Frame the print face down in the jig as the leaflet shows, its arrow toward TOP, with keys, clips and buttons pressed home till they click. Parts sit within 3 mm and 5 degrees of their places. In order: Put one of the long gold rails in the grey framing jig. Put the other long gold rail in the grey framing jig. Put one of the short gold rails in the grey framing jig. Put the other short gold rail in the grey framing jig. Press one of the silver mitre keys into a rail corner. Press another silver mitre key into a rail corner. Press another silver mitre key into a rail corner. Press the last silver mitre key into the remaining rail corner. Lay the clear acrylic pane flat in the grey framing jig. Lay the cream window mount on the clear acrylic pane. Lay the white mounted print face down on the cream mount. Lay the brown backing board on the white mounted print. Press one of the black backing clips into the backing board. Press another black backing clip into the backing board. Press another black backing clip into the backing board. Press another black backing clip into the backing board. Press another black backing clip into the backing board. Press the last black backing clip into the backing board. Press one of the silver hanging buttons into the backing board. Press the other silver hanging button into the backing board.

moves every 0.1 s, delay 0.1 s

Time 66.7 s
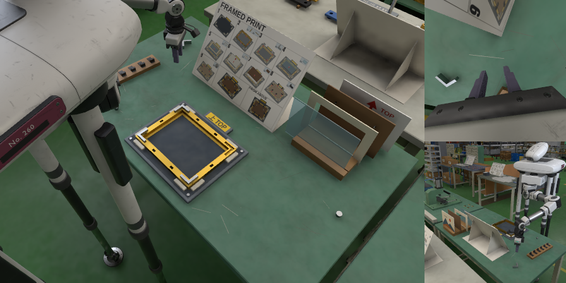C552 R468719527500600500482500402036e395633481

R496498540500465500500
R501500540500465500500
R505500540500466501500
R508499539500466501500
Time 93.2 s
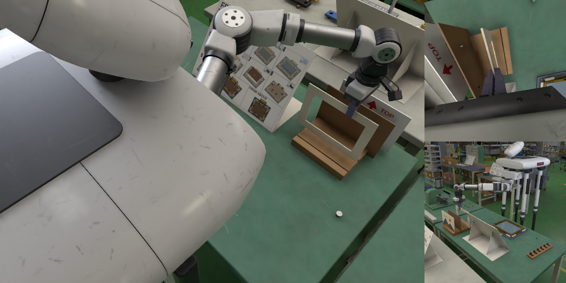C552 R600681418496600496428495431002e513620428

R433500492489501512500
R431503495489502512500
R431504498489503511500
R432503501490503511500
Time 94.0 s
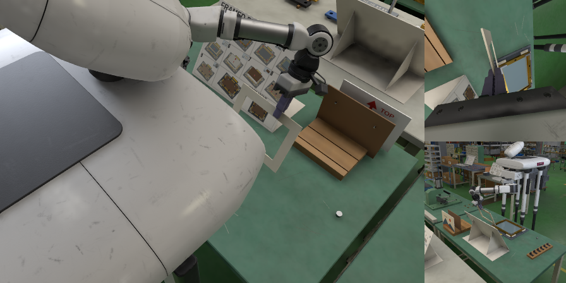C552 R545682416467590472431457442002e475621432

R432505506494505508500e457481485
R433505506495505508500
R434508506495504508500
R437511506495504508500
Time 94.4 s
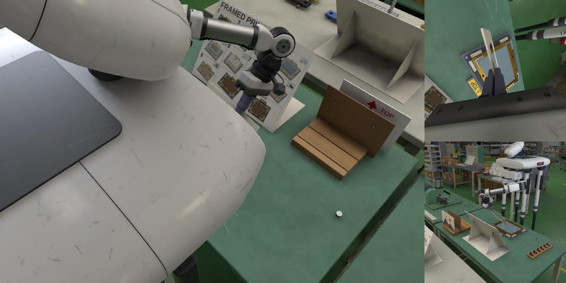C552 R517684418455583467433445450002e456616427

R450516504496503506500
R466518502498502504500e484499491
R483513502e495494495
hold
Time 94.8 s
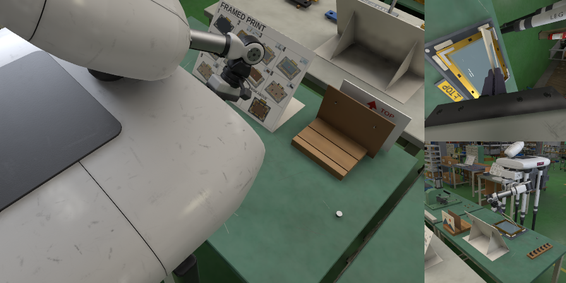C552 R496690419447577464437436456002e443617421

R499500500
hold
R500500500
hold
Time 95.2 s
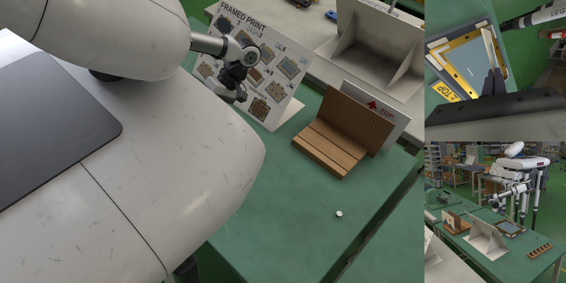C552 R494691419447577464437436457002e443616421

R500501500
R499506500
R499512499500500501500
R498513499500499501500
R496511500500497500500
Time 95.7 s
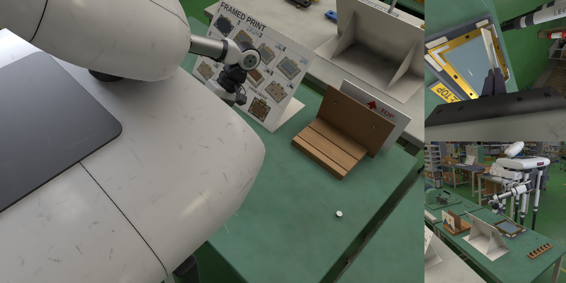C552 R494694419446576464437435457002e443618421

R492506501500493500500
R489502501500490500500
R489500501500490500500
R491501500500492500500
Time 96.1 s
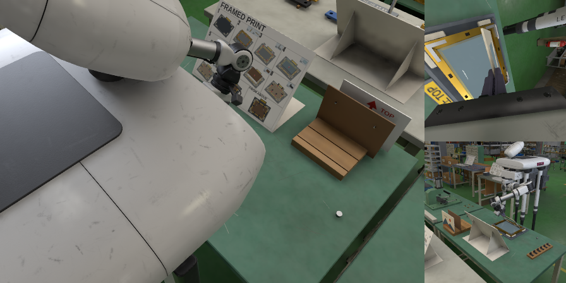C552 R490696419451576459442436450002e440619420

R494502500500495500500
R496504499
hold
hold
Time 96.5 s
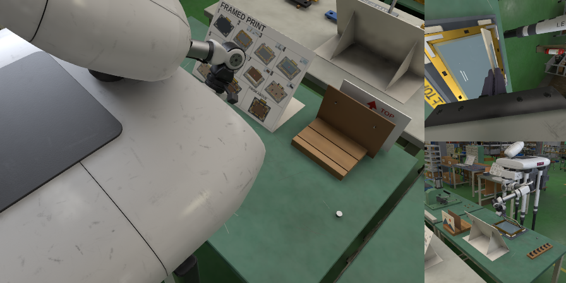C552 R488697419453576456445436447002e436620418

hold
hold
R500501499500500500530
hold
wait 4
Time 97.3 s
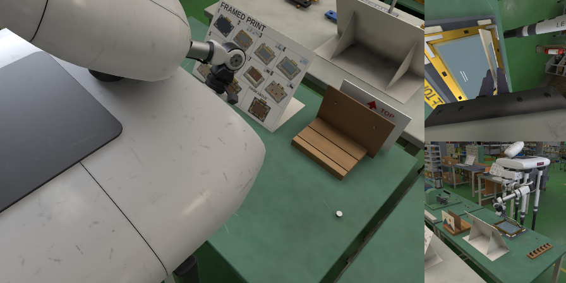C552 R488698419453576455445435447016e436620418

hold
hold
R501501502501500499500
R506508507503500497500
R513516512504500495500
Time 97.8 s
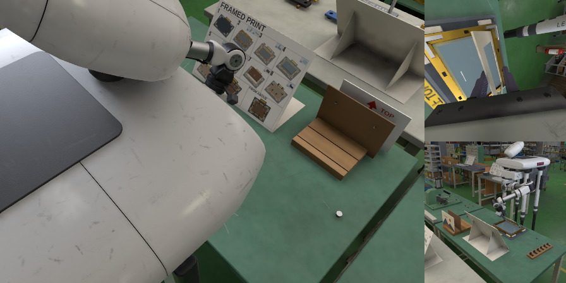C552 R488698419454577456445436446032e436620418

R516525515506500494500
R516530515507500493500
R514530512507500493500
R510527509506500493500
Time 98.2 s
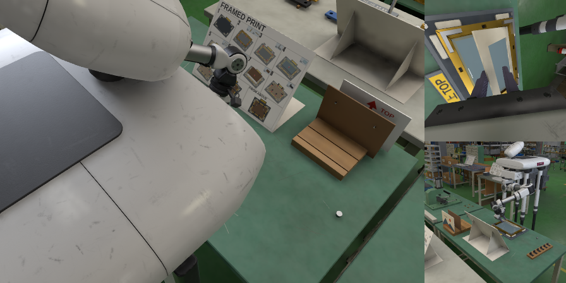C552 R494707425460584462440445442032e438626421

R507523507505500494500
R505519505505500495500
R503515503504500497500
R502511502502500498500
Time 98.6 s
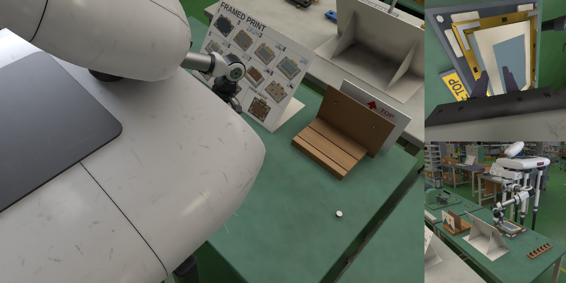C552 R497717428467589468436454438032e437631421

R503506503
R503502503
R503500503
R503499502
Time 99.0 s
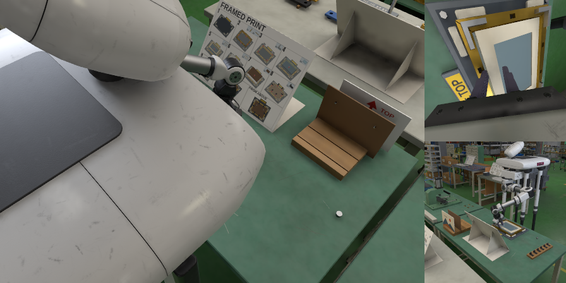C552 R498721429469590471435457437032e438633422

hold
R501500501
hold
R500500500
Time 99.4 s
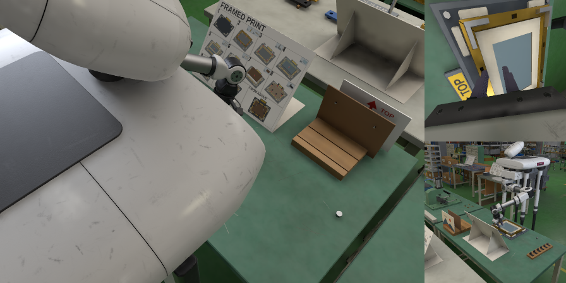C552 R499720430469590471435457437032e438633422

R501498500501500500504
R504487500501500499500
R512475499
R529470498502500498500
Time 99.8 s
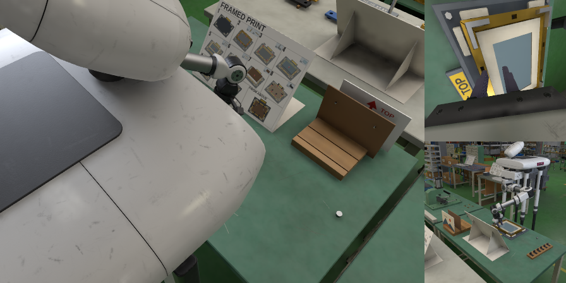C552 R500718430469591471435458437033e438632422

R546470498503500497500
R555474497503500496500
R558477497503500496500
R559479497504500496500
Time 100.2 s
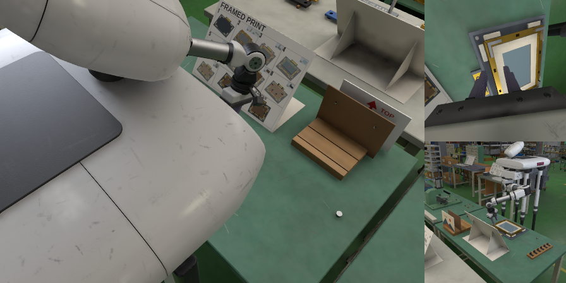C552 R517706429473593475433463435036e448627426

R560480497504499496500
R561481497504499496500
R561481497503500496500
R561482497504500495500
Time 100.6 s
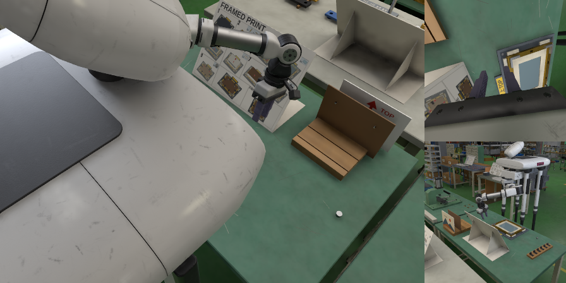C552 R542697428478596480432470433036e467625432

R560482497504500495500
R560482497504500496500
R561483498504500496500
R561484498504500495500
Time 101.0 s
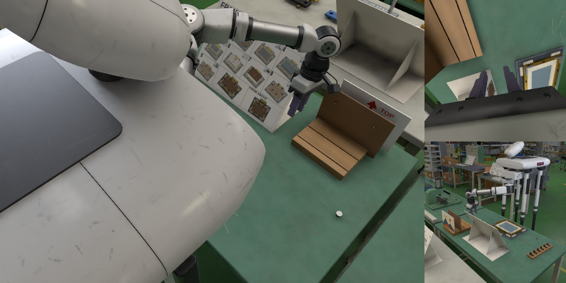C552 R568689427484598485430478432036e488623433

R561484497504500495500
R561484497504500496500
R561485498505500496500
R561486498505500495500
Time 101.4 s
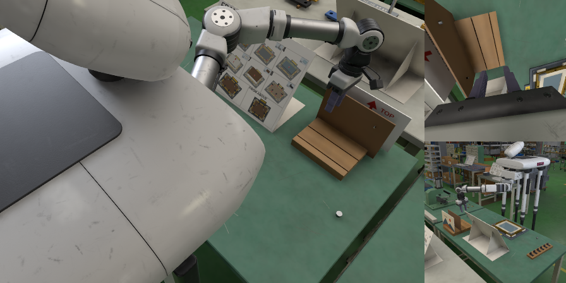C552 R595682426490599490429486431036e511622429

R561487498505500495500
R561490498505500495500
R559494498504500496500
R546502499504500497500
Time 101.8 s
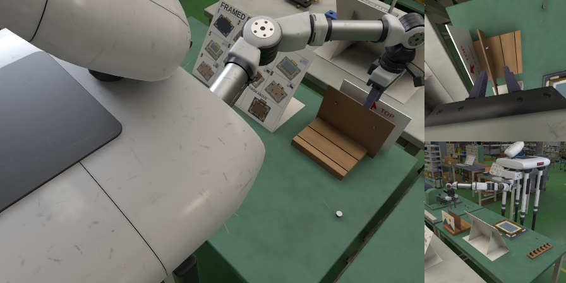C552 R621676425496600496429495430036e533622418

R531509500503500498500
R515509502502500498500
hold
hold
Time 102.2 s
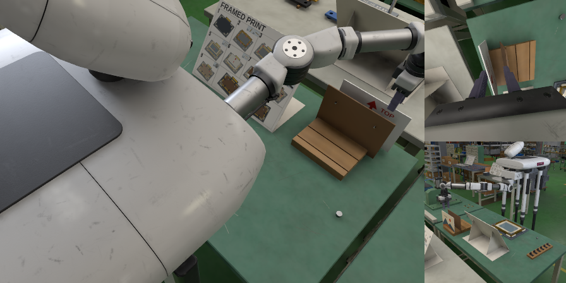C552 R635678424499600499429499430036e547626408

hold
hold
R500506511
R500513521500501500500
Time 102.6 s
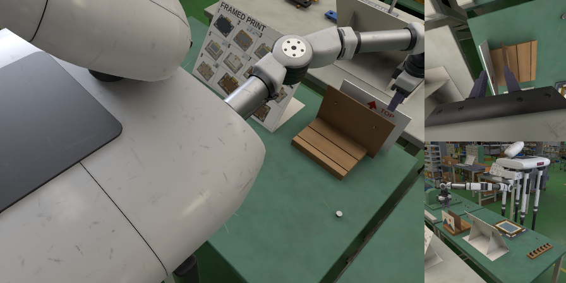C552 R635678424500600500429500430036e547626408

R499520522
R499522515
R500521508
R500518503
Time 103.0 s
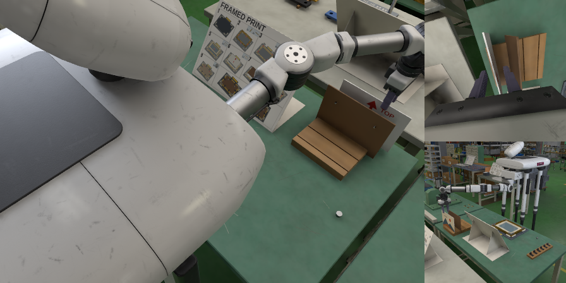C552 R635685432500600500428500431036e548630408

R500511500
hold
hold
R500500500500500500464
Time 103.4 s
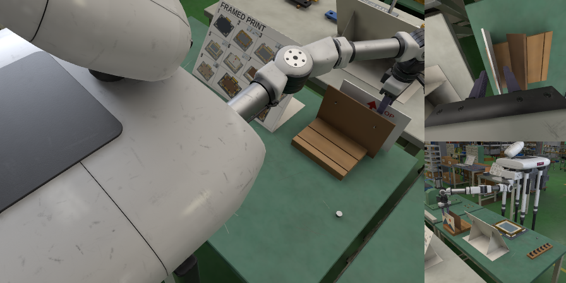C552 R635690433500600500428500431036e548633408

hold
hold
hold
hold
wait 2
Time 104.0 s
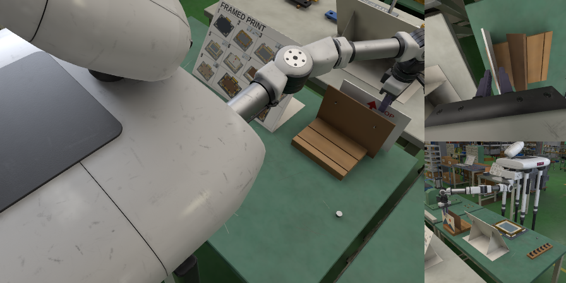C552 R635690433500600500428500431010e548633408

hold
hold
hold
R500493500
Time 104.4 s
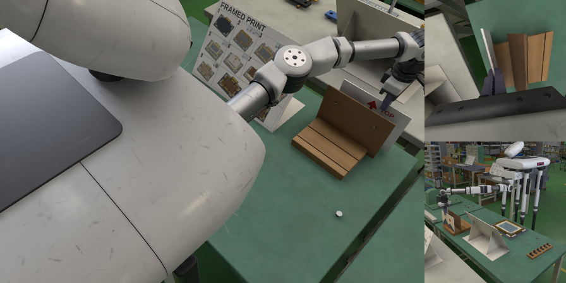C552 R635690433501600500428501431002e548633408

R500486500
R499482499
R499481499
R499473500
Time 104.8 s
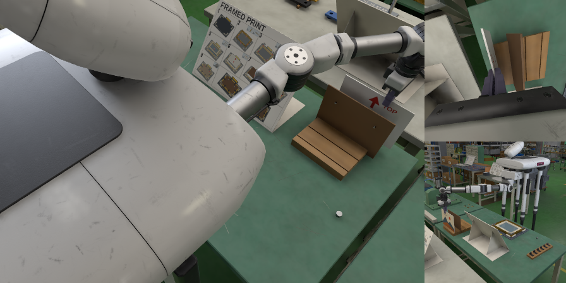C552 R635685433501600500428501431002e548631408

R499463500
R496450500
R491442499500500501500
R484438498499500501500
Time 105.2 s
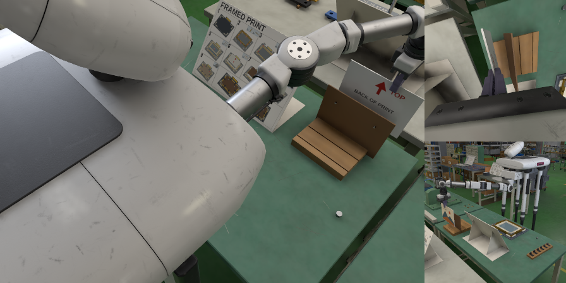C552 R634667433500600500428500431002e549624405

R476442497498499502500
R462453497497499503500
R450467496496499504500
R440484495495500505500
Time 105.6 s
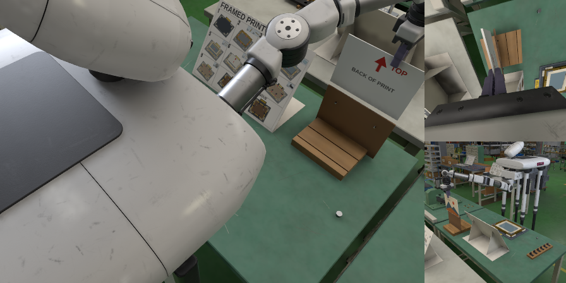C552 R621645431497600497429496430002e542612407

R436498493494501506500e439487533
R435510492493501507500
R436517492492501508500
R437522493492502508500
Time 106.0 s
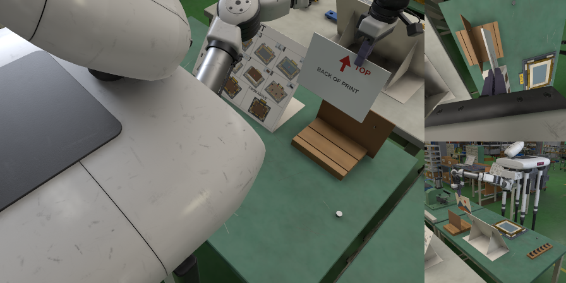C552 R595645428489599490429485432002e517606421

R438525493492503508500
R439526493492504508500
R439526494492503508500
R439526495493503508500
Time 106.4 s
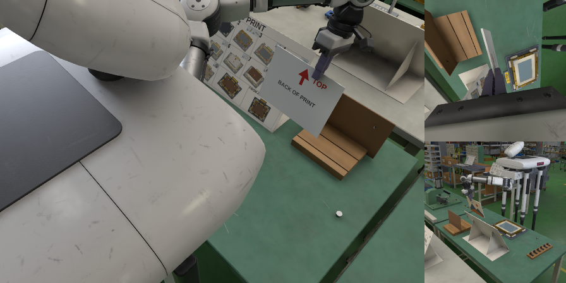C552 R569655425477595480428470437002e496609428

R439526495494503508500e453510504
R439526496494503507500e453510501
R439525496494503507500e453512499
R438525496494503507500e455505494
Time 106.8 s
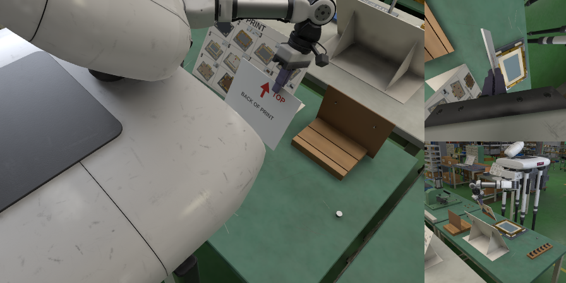C552 R543666423467590474430457443002e476614430

R438525495494503507500e459495489
R439525495494503508500e461496488
R439525495494503508500e461505489
R441527496494503507500e462510489
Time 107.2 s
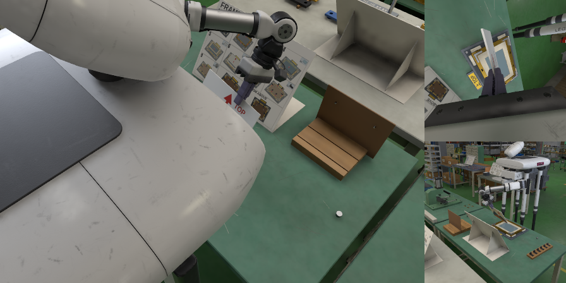C552 R517676421456584468433445450002e457614426

R445528496495503507500e468502487
R457528497497502506500e481494489
R471524498498501504500e490498494
R486514499e495502498
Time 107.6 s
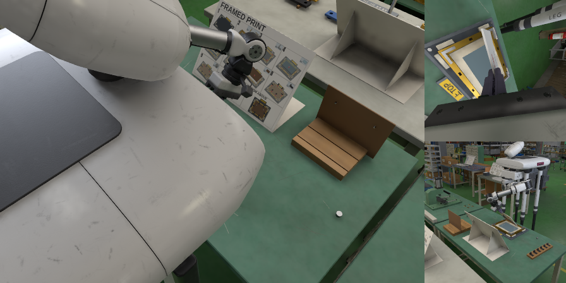C552 R497688420448577464436437456002e445615421

R496505500e498501499
hold
R501500500
hold
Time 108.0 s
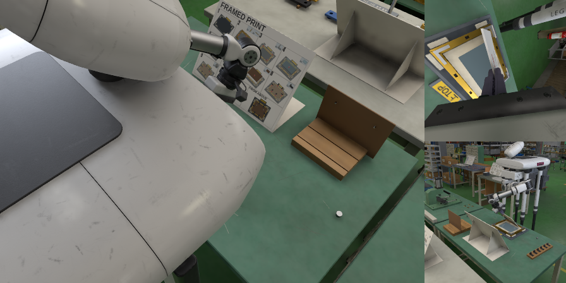C552 R494690419447577464437436457002e443615421

hold
R499506499
R499512498500500501500
R498513498500499501500
R496510500500497500500
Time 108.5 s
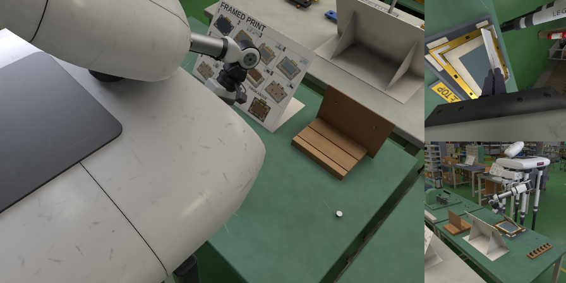C552 R494693419447577464437436456002e443617421

R492505500500493500500
R490501501500491500500
R489500501500491500500
R490501501500492500500
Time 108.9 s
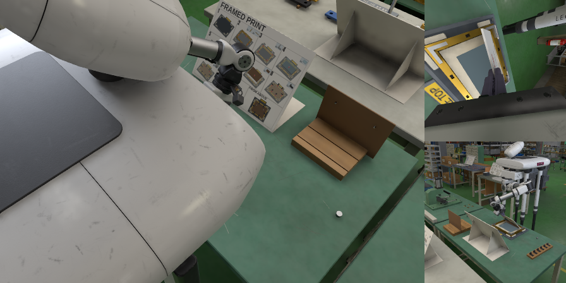C552 R491696419450576459441436451002e440618420

R493502500500494500500
R496503499
hold
R500501499
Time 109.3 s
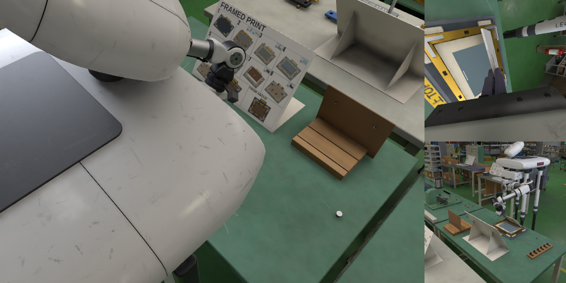C552 R488696419454577455445436446002e437618418

R500501499500500500500
hold
R500501499500500500530
hold
hold
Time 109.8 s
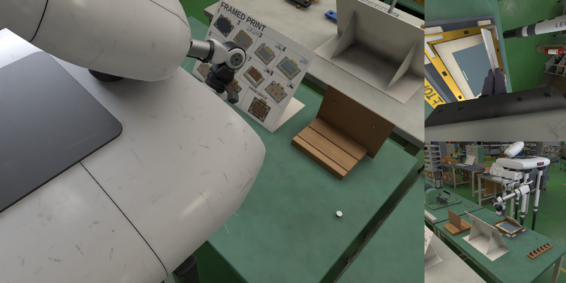C552 R488697419453576455445435447004e437618418

R499500500
hold
hold
R501501501501500500500
R507508507503500497500
